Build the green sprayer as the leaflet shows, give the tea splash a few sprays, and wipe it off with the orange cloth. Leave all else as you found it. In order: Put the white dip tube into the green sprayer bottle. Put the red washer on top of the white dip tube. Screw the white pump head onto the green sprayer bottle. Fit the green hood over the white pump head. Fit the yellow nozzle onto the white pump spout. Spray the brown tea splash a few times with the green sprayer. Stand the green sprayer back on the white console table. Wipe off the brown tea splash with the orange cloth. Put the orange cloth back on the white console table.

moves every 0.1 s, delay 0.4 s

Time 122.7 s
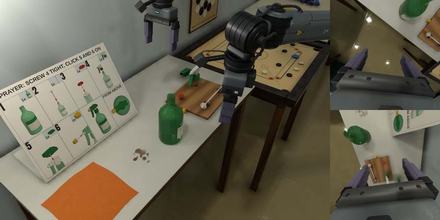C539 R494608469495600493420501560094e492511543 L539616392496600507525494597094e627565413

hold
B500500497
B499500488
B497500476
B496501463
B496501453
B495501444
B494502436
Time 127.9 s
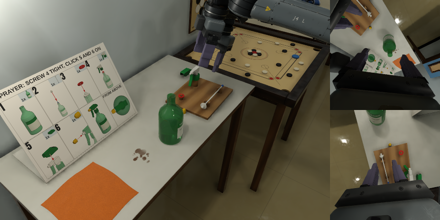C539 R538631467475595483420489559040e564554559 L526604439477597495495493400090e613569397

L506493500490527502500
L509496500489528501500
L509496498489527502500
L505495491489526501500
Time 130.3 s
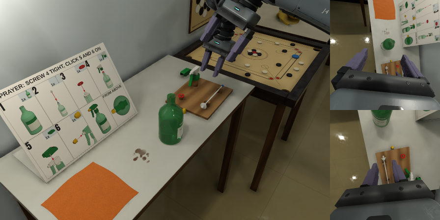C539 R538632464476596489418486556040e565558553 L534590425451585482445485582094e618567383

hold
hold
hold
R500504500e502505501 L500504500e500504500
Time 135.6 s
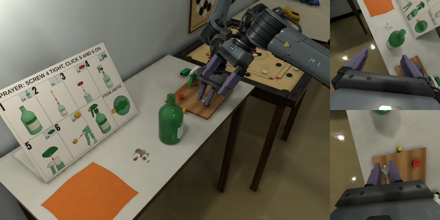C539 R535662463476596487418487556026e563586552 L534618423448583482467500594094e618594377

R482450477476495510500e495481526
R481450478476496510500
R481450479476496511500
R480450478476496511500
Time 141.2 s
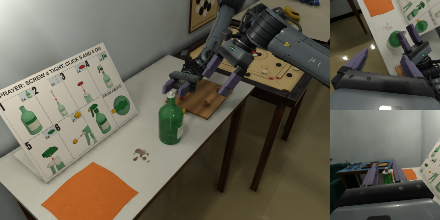C539 R503627427459479411409501542041e567591539 L535618423448583482467500594094e618594377

R499505533522500488500
R499508532524500487500
R502513531525500487500
R503517531525501487500
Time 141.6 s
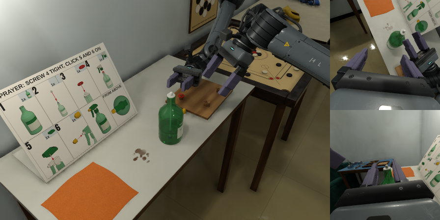C539 R508626439458487410409501542041e568585558 L535618423448583482467500594094e618594377

R503519531524501487500
R504522531524501487500
R506525531525502487500
R507528530525502487500
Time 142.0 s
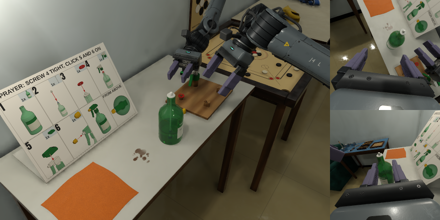C539 R508630452459523412410503543041e565575572 L535618423448583482467500594094e618594377

R509531529525502487500
R510534529525502487500
R511537529525502488500
R513539529525502488500
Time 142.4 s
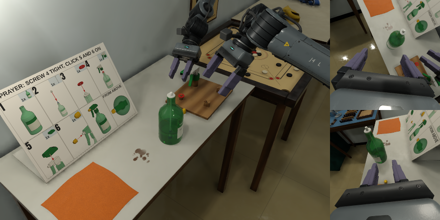C539 R510641467467565432412504547041e559565579 L535618423448583482467500594094e618594377

R511531521520502490500
R505514509510501495500
hold
hold
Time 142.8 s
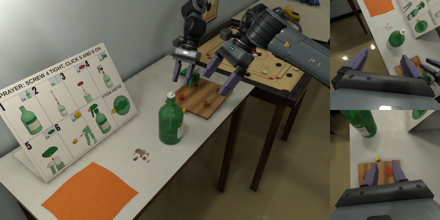C539 R514654479477588458414502551041e554565575 L535618423448583482467500594094e618594377

hold
hold
hold
R499500499
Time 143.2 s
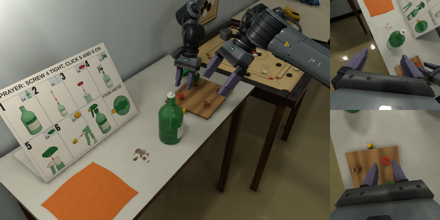C539 R517662485485596476415500552041e551568569 L535618423448583482467500594094e618594377

hold
hold
hold
R499509498
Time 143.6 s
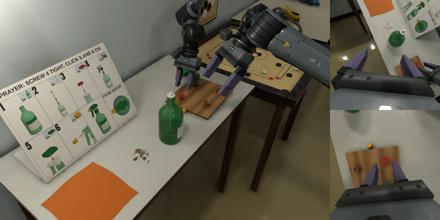C539 R517662484485596475415500552041e550568569 L535618423448583482467500594094e618594377

R498519495
R497522494
R497520494
R498512497
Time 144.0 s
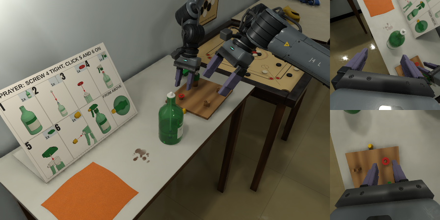C539 R516662484485596475415500552041e550568569 L535618423448583482467500594094e618594377

hold
hold
hold
hold
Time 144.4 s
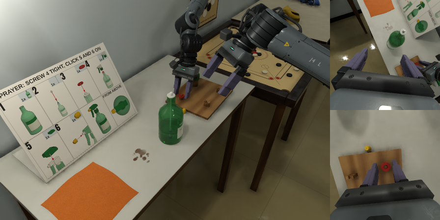C539 R515671481485596475415500552041e550572564 L535618422448583481467500594094e618594377

hold
hold
R500500501
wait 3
R500500500500500500497
R500500500500500500496
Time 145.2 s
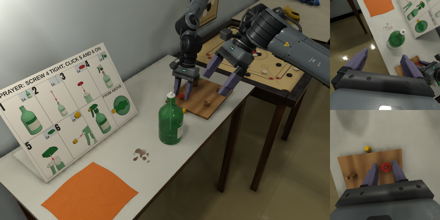C539 R515671482485596475415500552041e550572564 L535618423448583482467500594094e618594377

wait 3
R500500500500500500497
hold
R500500500500500500497
hold
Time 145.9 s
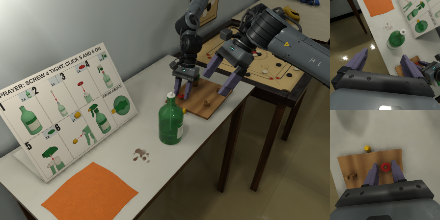C539 R515671482485596475415500552037e550572564 L535618423448583482467500594094e618594377

R499500500500500500497
hold
R500500500500500500497
hold
